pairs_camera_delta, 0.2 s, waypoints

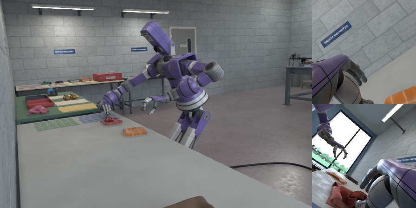R -354 82 1912, 33 71 -62, 19 -69 -70, 27, tips 15 26 124, 21 67 125, 4 68 125, -13 68 121. L -61 42 1575, -53 83 -16, 70 54 47, 41, tips 15 -19 125, 21 -75 126, 4 -75 125, -13 -75 122. Base. Camera 1257, -5 -98 -18

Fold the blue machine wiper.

R: position x=-6 y=-6 z=+15 rotation rx=+1.9 ry=+4.7 rz=+1.1 grip=+3 thumb thumb_x=+0 thumb_y=-2 thumb_z=+0 index index_x=+0 index_y=+2 index_z=+0 middle middle_x=+0 middle_y=+1 middle_z=+0 ring ring_x=+0 ring_y=+1 ring_z=+0 | L: grip=+1 thumb thumb_x=+0 thumb_y=+0 thumb_z=+0 middle middle_x=+0 middle_y=+0 middle_z=+0 ring ring_x=+0 ring_y=+1 ring_z=+0 | base forward=+0 left=+0 turn_left=+0.0
